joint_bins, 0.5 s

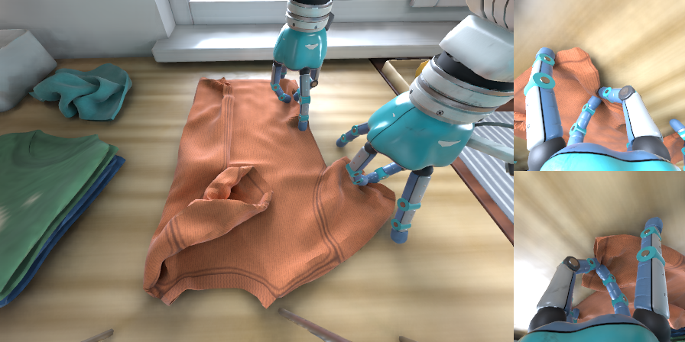R joints 52 47 -76 129 59 -84 -10, 285 -156 11, -2 6 -100, -18 98 6, 0, tips 0 -8 121, 81 0 120, 0 3 118, -75 0 122. L joints 83 -2 -87 47 -95 73 -15, 479 -68 11, 3 2 -100, 17 -99 -1, 0, tips 0 8 121, 79 0 120, 0 -5 119, -81 0 119. Torso joints 400. Base. Head 0 56. Camera 148 0 239, 56 0 -83, 0 -100 0

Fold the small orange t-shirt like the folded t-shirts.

128 127 128 128 127 128 129 0 128 128 128 128 128 128 128 128 127 128 128 128 128 130 128 131 128 128 129 0 128 128 128 126 128 129 128 128 128 129 128 128 128 128 128 128 128 128
